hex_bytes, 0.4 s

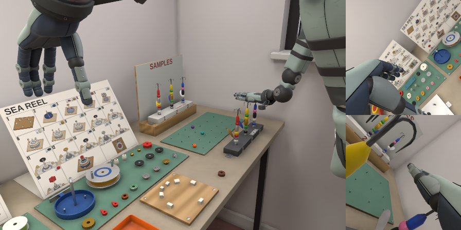R 319 414 1117, -24 89 39, -48 -46 75, 25, tips 47 87 62, 22 120 82, 4 129 86, -15 121 82. L -152 97 348, 1 100 -1, 81 -1 -59, 81, tips 13 10 103, 18 -89 104, 3 -89 105, -11 -90 102. Base. Camera 1294, -1 36 93, 100 3 0

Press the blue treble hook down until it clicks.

7CB94A498800800800B0E8008008008008008008008008008008008008078077F9800800800000800800800800800800800800800800800800800800800
